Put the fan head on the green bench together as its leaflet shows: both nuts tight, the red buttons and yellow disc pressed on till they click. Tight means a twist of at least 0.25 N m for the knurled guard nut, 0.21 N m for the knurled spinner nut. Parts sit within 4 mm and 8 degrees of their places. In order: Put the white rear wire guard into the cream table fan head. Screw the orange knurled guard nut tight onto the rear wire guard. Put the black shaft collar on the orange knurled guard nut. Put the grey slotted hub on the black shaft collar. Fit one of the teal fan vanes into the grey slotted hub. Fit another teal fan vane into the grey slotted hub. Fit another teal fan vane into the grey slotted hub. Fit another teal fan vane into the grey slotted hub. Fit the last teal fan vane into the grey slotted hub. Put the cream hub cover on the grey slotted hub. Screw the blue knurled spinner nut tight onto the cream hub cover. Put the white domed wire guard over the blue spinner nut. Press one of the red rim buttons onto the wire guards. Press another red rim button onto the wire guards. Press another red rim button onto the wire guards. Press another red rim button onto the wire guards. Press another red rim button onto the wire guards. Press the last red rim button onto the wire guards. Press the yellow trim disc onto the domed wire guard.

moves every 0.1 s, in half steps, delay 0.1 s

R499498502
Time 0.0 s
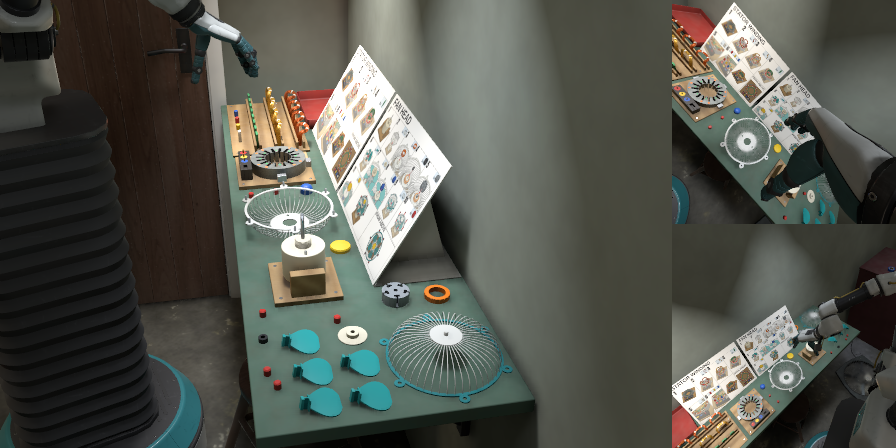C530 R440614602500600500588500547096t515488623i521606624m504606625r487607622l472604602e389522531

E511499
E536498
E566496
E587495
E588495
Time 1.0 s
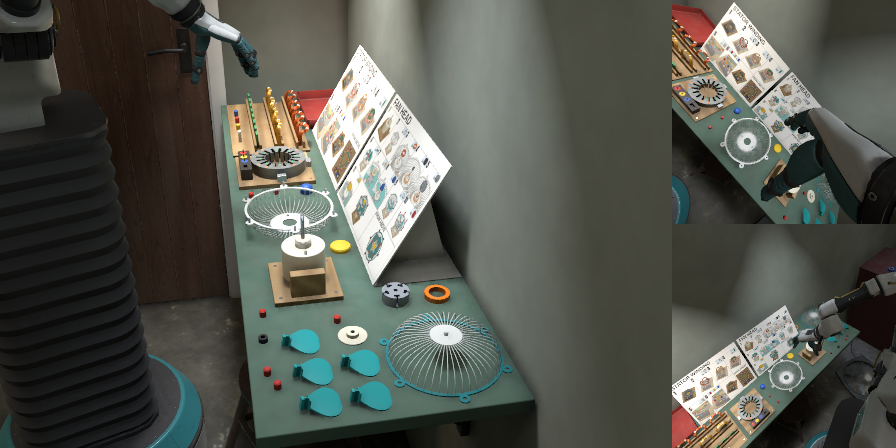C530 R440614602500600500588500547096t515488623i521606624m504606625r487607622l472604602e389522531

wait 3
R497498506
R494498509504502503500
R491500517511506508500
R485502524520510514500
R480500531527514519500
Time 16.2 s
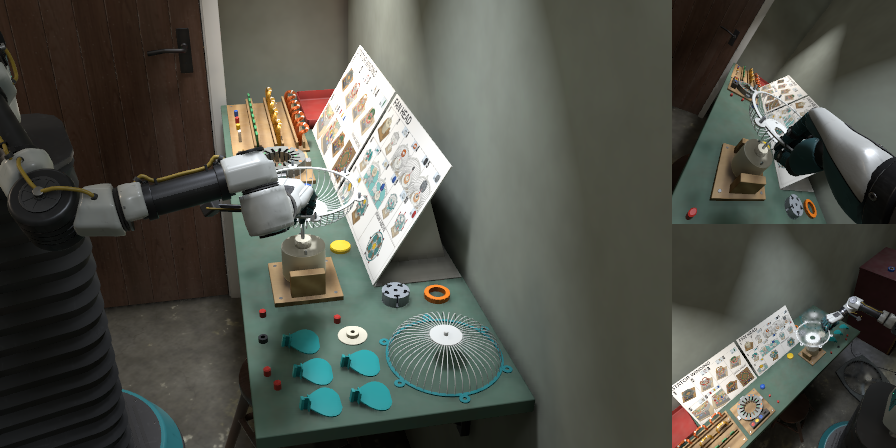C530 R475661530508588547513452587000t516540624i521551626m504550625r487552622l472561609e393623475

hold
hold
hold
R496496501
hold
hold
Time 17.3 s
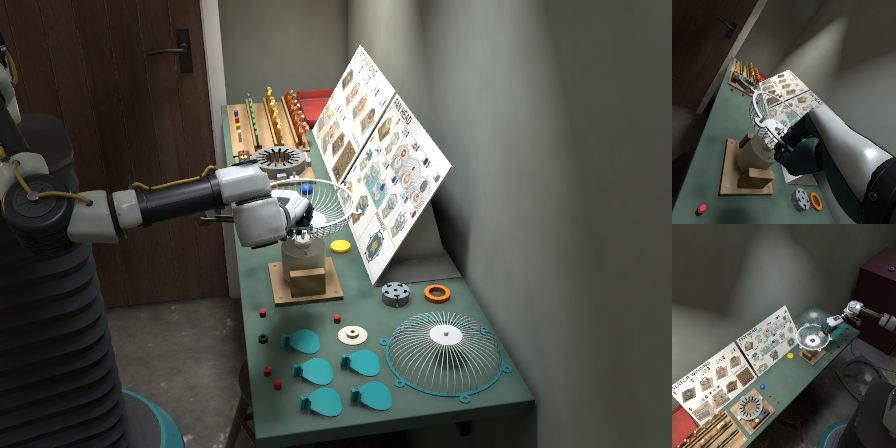C530 R473669531510588546517453587000t516539624i521551626m504550625r488551622l472561609e390625474

R498532502
hold
hold
hold
hold
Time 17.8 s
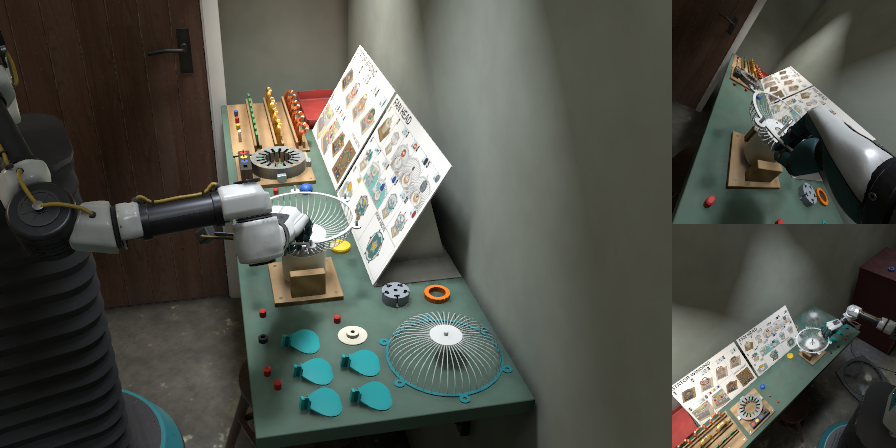C530 R473676531510588546517453587000t516539624i521551626m504550625r488551622l472561609e390629477

R498504502
R498510500502502500500
R498512502t503536480i497473486m500496498
R498512502
R498512502
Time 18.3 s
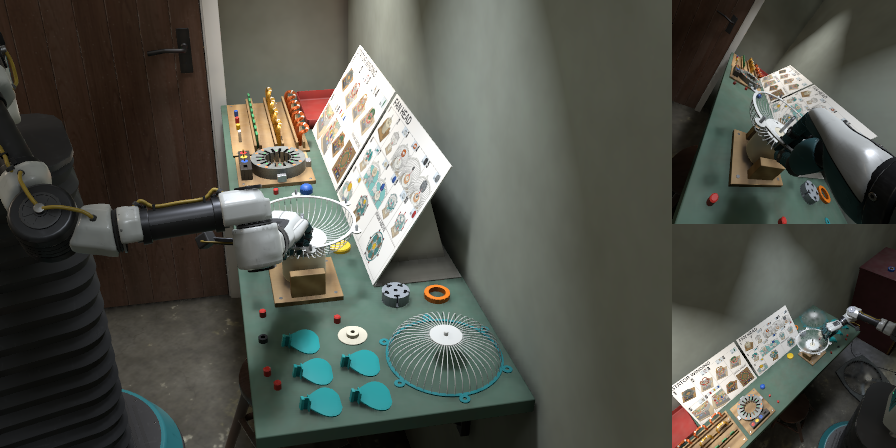C530 R473679531511588546518453586000t516539624i521551626m504550625r488551622l472561609e390631478

R498510502
R496506501
hold
hold
hold
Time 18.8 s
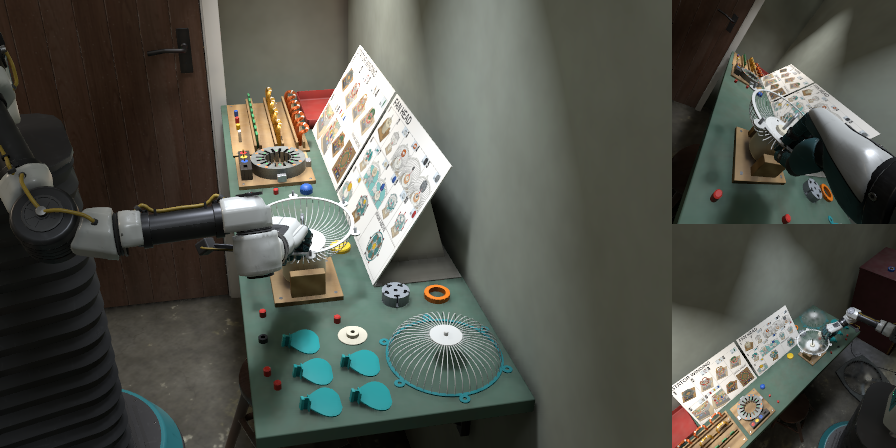C530 R473681531511588546518453586000t515539624i521550626m503549625r488551622l472561609e390632479

R500472502
R500446502
R498426502
R496420501
R498430502
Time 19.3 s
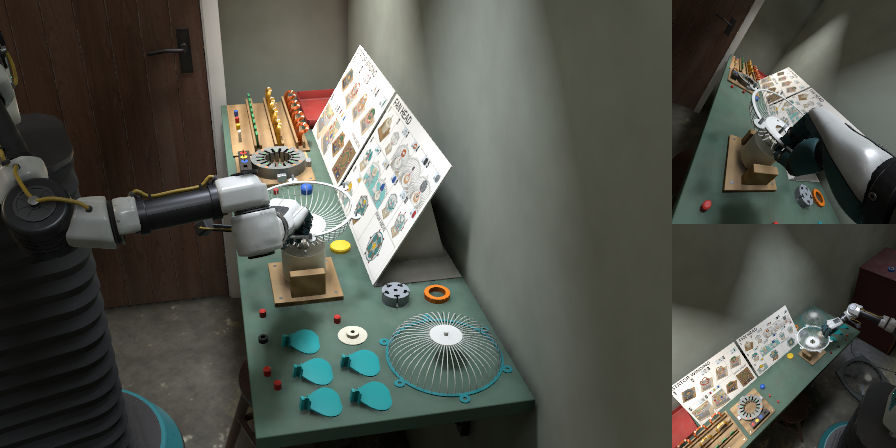C530 R473670531511588546518453586000t515539624i521550626m503550625r488551622l472561609e389627475

R498446502
R498468502
R500488502500500498500
hold
hold
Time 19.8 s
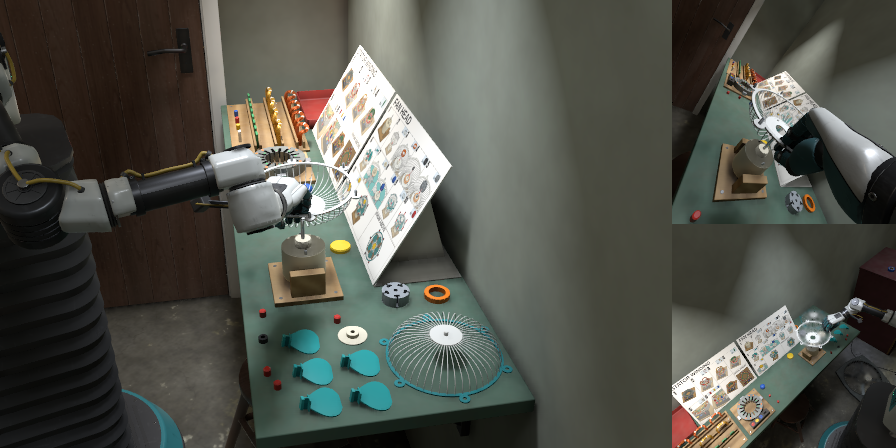C530 R473661531511588546517453587000t515539624i521550626m503549625r488551622l472561609e390619470

R499526504495502503500
R499556506491504507500
R499566506493504505500
R500558502
R498534502
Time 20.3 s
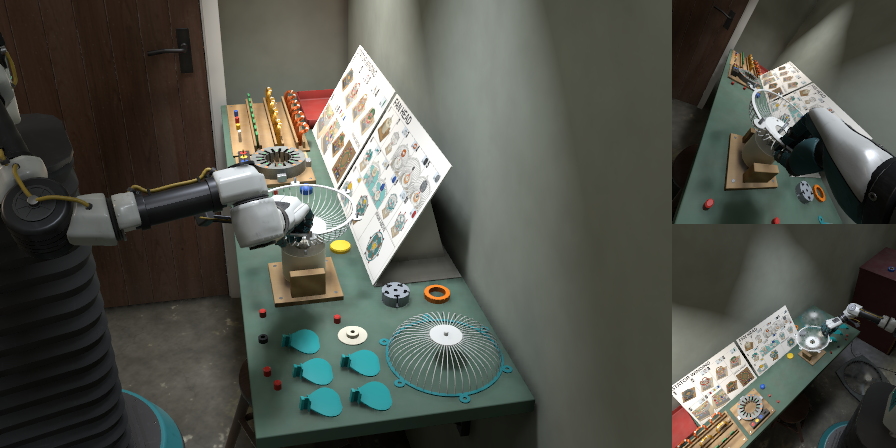C530 R473673531509591541521458588000t515539624i521550626m503550625r488551622l472561609e390627475

hold
Rm501497499r501494497
hold
R498496502
R498502502
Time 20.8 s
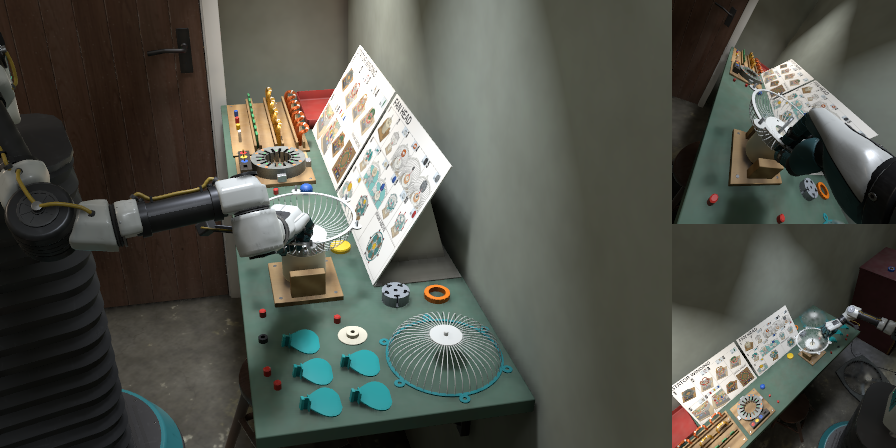C530 R473676531509591541521458588000t515539624i521550626m504550625r488551622l472561609e389629477

R498510502
R500512502
R500512502
R498512500
R498512502
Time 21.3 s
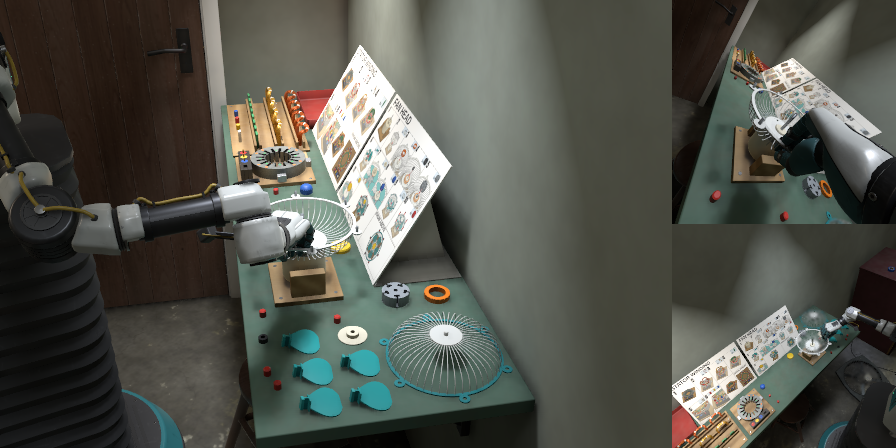C530 R473680531509591541521458588000t515539624i521550626m504550625r488551622l472561609e390631479

hold
hold
R499500504498500500500
hold
R500498502500500500500
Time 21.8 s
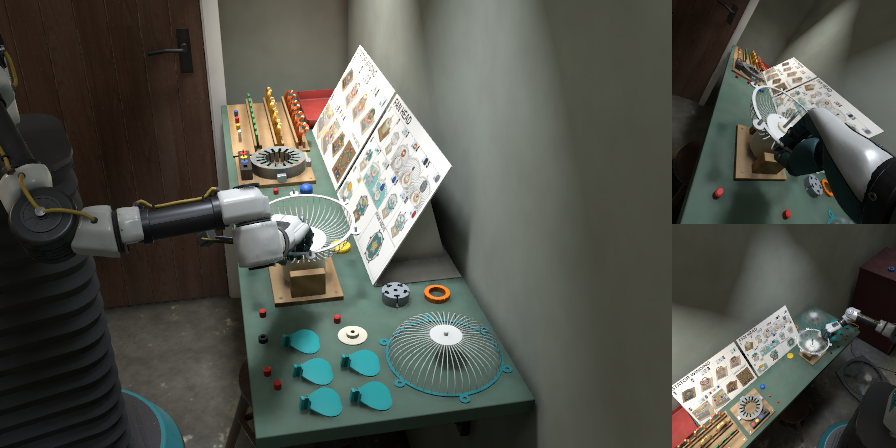C530 R473681531509591541520458588000t515539624i521550626m504550625r488551621l472561609e389632479

hold
hold
R501474504
R501450504
R500428502
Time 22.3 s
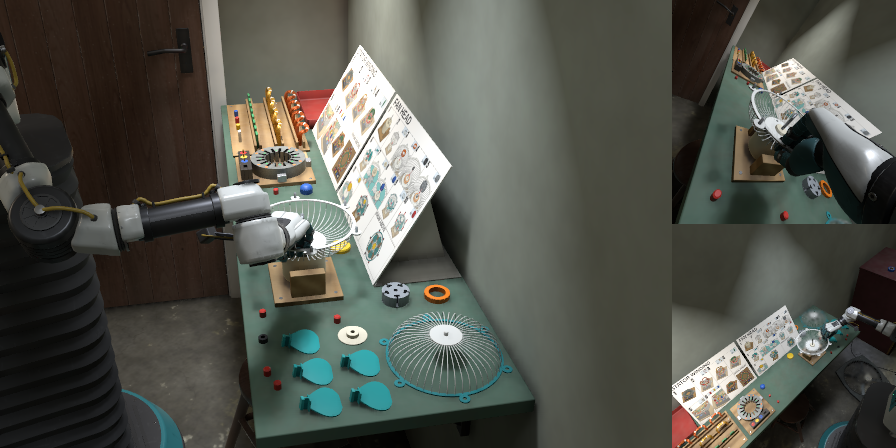C530 R474678531509591541520458588000t515539624i521550626m504550625r488552622l472561609e390631479

R496418501
R496428501
R498448502
R500470502
hold
